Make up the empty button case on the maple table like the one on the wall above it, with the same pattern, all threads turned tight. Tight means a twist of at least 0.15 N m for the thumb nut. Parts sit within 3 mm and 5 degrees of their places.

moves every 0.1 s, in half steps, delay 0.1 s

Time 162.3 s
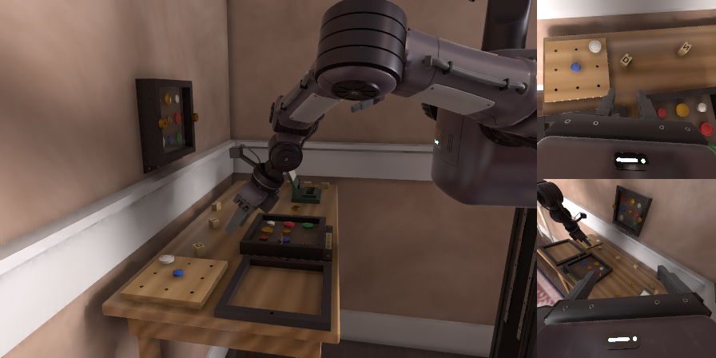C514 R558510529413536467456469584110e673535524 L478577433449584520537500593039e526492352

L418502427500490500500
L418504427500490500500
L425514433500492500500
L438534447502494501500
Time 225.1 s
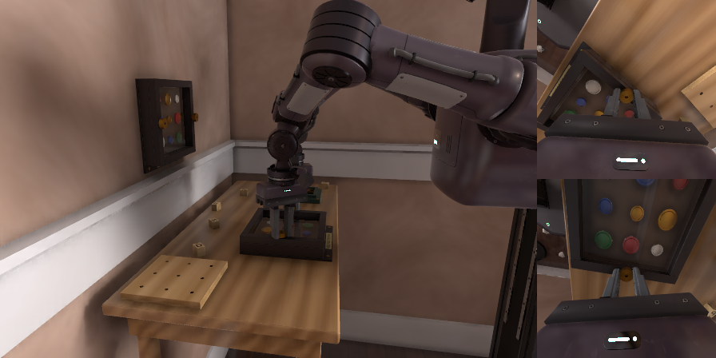C514 R517584487500600500400500502023e569484530 L508584439500600500407500464022e525488372

R501502498500604500500 L503502500500604500500e512468513
R501502498500604500500 L503502500500604500500
R501502498500604500500 L503502500500604500500
R501502498500604500500e499508502 L503502500500604500500e517466517
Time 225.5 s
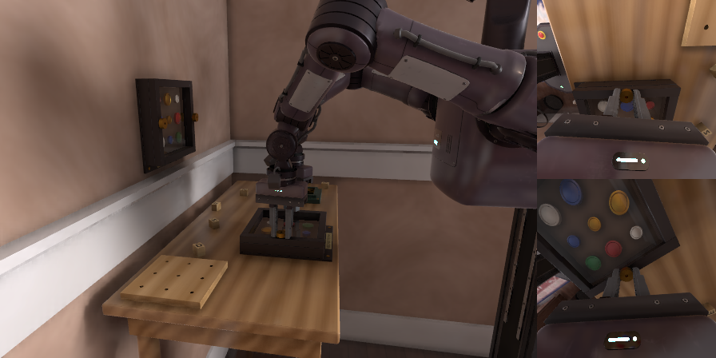C514 R517584487500600500431500572023e569489532 L508584439500600500409500541022e527483374

R501502498500604500500 L503502500500604500500
R501502498500602500500 L504502501500604500500
R501502498500602500500e497500497 L504502501500604500500
R501502498500604500500e497488495 L504502498500604500500e511480509
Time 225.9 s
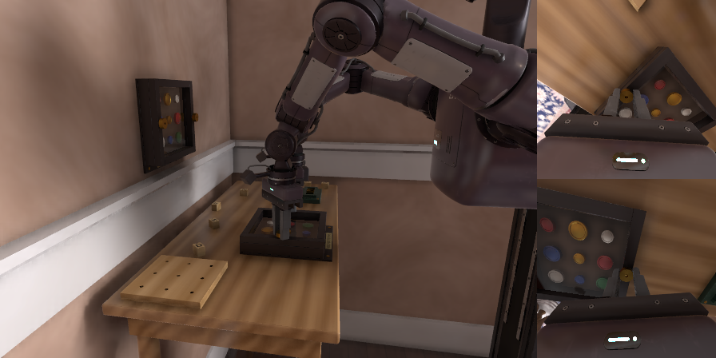C514 R517584487500600500502500600023e569492534 L508584439500600500464500593022e530477378

R501502498500604500500 L504502498500604500500e503496500
R501502498500604500500e498496496 L504502498500604500500e503496500
R501502498500604500500e498490496 L504502498500604500500e504494501
R501502498500604500500 L504502498500604500500e501496498
